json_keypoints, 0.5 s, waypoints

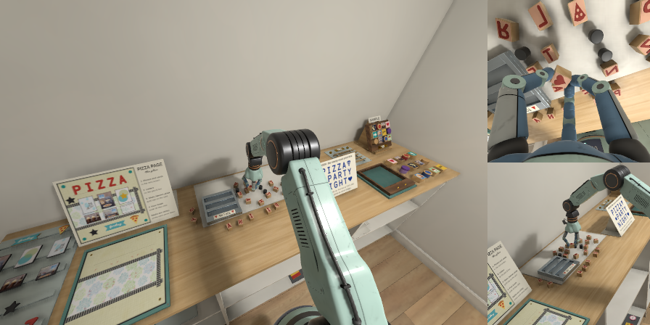R 597 -102 79, 0 0 -100, -82 -58 0, 19, tips 0 -34 147, 7 6 147, -8 6 147. Base. Camera 49 177 736, 73 -30 -62, -38 -93 0
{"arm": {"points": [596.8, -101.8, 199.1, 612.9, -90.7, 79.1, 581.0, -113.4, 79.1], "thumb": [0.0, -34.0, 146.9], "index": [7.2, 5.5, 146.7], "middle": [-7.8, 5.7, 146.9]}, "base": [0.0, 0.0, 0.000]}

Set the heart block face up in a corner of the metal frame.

{"arm": {"points": [623.9, -56.7, 199.6, 624.0, -44.1, 79.7, 623.7, -68.5, 79.6], "thumb": [0.0, -25.3, 144.6], "index": [6.0, -0.1, 144.9], "middle": [-5.6, 0.6, 144.9]}}
